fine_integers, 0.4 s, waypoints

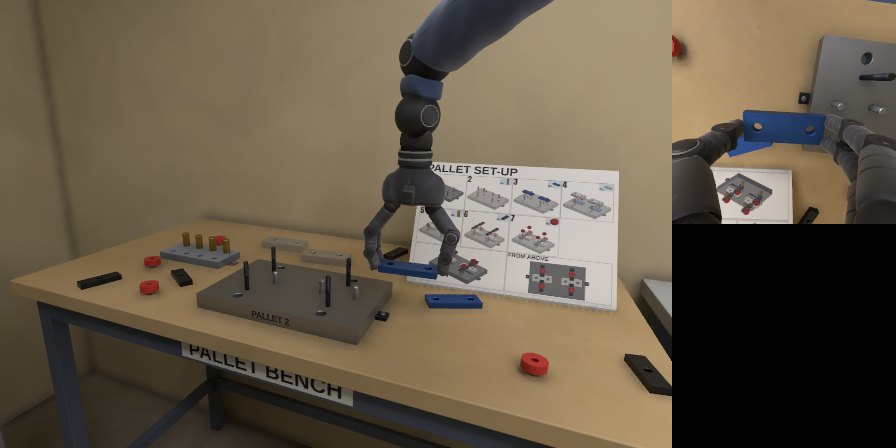R 549 -608 973, 0 -1 -100, 25 97 -1, 102, tips 0 -63 177, 15 62 179, -15 62 179. Base. Camera -187 -543 1239, 96 10 -26, 10 -99 1
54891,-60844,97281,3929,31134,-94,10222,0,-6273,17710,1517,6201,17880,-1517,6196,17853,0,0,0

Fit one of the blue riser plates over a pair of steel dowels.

55644,-49589,97391,4414,31155,2,8751,0,-4208,17626,1517,4577,17884,-1517,4353,17845,1,5,1
